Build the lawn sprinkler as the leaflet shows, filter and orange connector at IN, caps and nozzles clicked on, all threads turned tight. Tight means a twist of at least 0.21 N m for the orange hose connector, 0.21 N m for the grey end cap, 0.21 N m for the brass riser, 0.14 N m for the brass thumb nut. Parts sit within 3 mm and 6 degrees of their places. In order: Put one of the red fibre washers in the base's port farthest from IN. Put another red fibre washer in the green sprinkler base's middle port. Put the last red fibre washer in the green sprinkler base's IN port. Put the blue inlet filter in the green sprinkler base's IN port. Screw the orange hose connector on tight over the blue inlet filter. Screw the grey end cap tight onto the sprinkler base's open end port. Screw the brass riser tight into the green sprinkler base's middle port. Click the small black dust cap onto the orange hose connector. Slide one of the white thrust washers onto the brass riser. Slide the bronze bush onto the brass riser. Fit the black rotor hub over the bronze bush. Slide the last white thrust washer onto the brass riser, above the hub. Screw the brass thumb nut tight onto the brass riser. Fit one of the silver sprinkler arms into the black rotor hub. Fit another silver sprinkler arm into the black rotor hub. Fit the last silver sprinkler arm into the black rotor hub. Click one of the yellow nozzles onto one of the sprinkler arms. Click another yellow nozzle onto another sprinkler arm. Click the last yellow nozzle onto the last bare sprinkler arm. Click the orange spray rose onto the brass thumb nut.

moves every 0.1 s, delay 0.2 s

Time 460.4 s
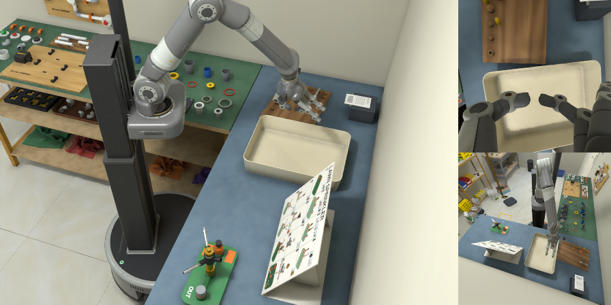C545 R571809621519597516588491453014t500480658i530622659m500517661r470624657e486677591

R527512554
R527513554
R527514553
R527515553
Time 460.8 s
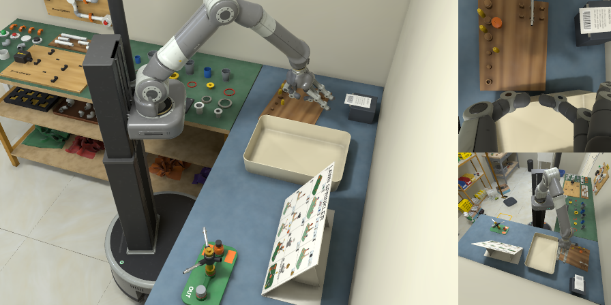C545 R583814645519597517588491453014t500480658i530622659m500517661r470624657e498686604

R527516553
R527517552
R526520551
R526522549
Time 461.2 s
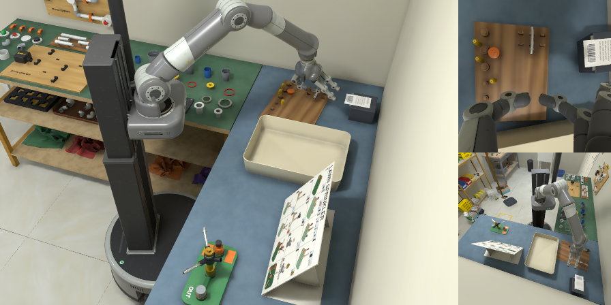C545 R595821669519597517588491453014t500480658i530622659m500517661r470624657e508701619

R523524544
R520526536
R517527530
R512524521
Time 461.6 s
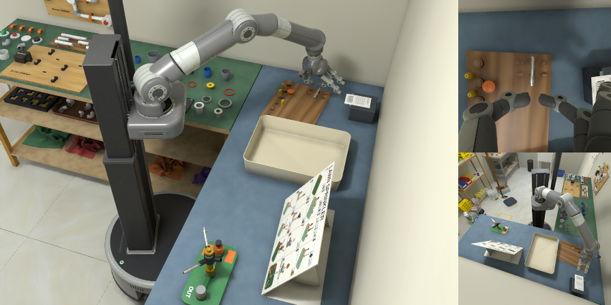C545 R606830691519597516588491453014t500480658i530622659m500517661r470624657e515724634

R507520511
R504511502
R502504499
hold
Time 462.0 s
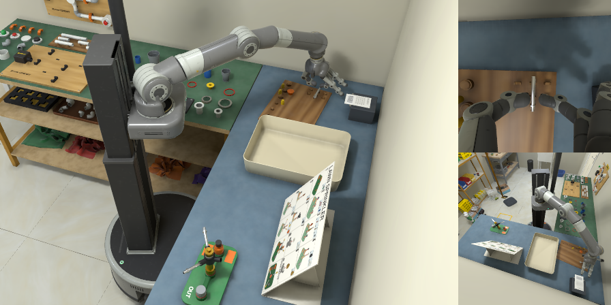C545 R611841701519597516588490453014t500480658i530622659m500517661r470624657e517744641

hold
R500509500500501500500
R500518500500502500500
R500520500
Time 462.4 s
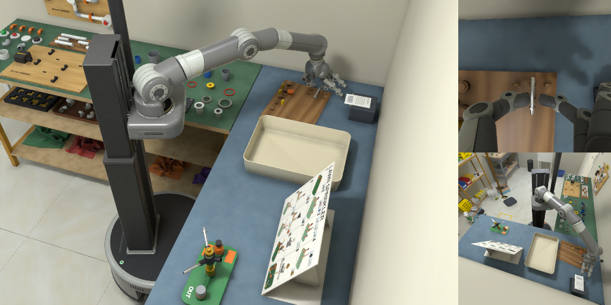C545 R612842701520597517588490453014t500480658i530622659m500517661r470624657e517747641

R501514500
R500507500
hold
hold
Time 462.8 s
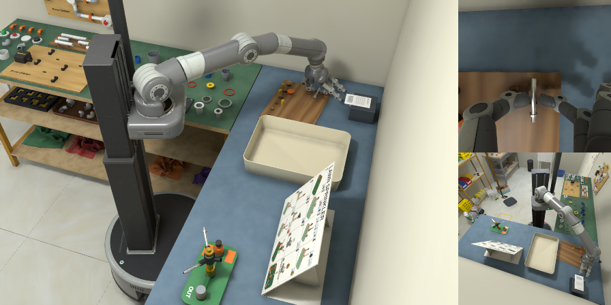C545 R612849701520597516587490452014t500480658i530622659m500517661r470624657e517751641

Rt500504500i500503498m500495500
Rt500505500m500494500
hold
Rt500504499m500494499
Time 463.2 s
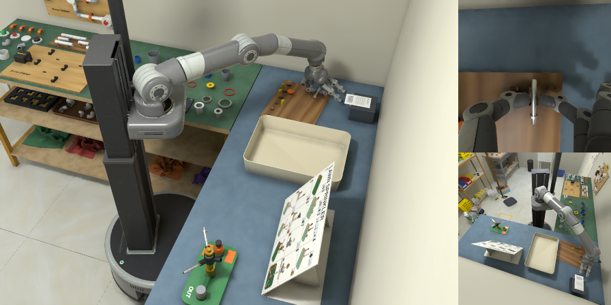C545 R611850701520597516587490452013t500481658i530623659m500517661r470624657e517752641

Rt500504500m500494500
Rt500500499m500499499
Rt500502498i500498502m500496497r500498502
Rt500504497i500493506m500493495r500495504
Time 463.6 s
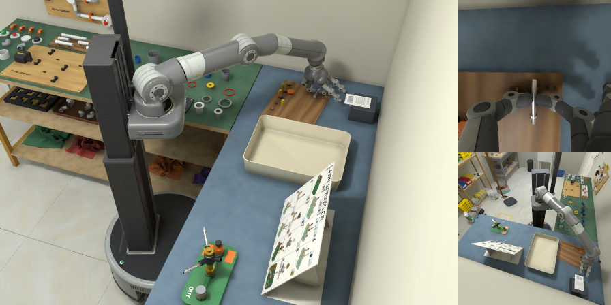C545 R612850701520597516587490452003t500485659i530624657m500511661r470624657e517752641

R500500500t500505497m500492495r500493506
R500495500i500492506r500492506
R500490500t500506497i500492506m500491496r500492506
R500482500i500492506r500492506
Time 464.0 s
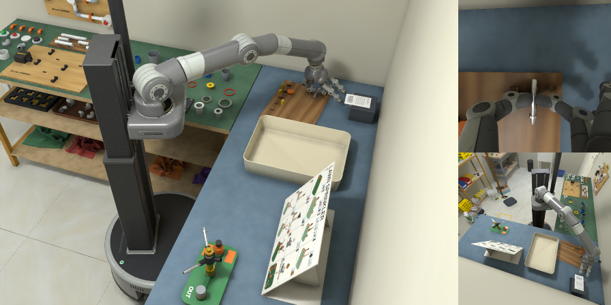C545 R612850701520597516587490452003t500485658i530620661m500510660r470620660e517752641

R500480499i500492505r500492505
R501485500i500492505m500491495r500492505
Ri500492505r500492505
R500500500i500492505r500492504
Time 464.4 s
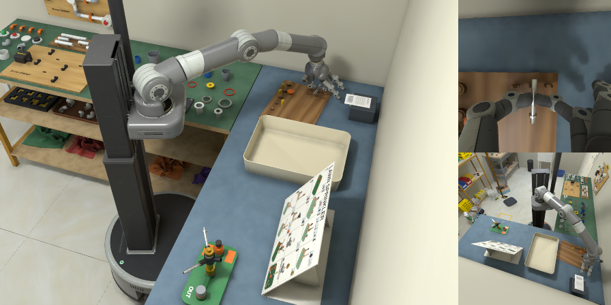C545 R612843701520596517587490452002t500485658i530611668m500510661r470611667e517746641

Ri500492505r500492504
R499498499i500493503r500493504
R499492497499498499500
R497484492498495499500i500497501r500496503
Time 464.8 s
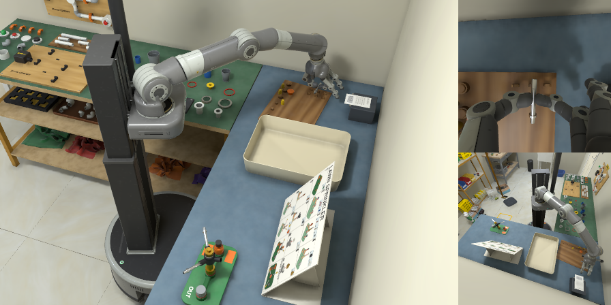C545 R612842701520597516587490452002t500485658i530601673m500510661r470601672e517746641

R493477480497492499500i500497501r500496502e500462484
R490473469497489499500e499451476
R487472459496487499500
R483475451495485500500
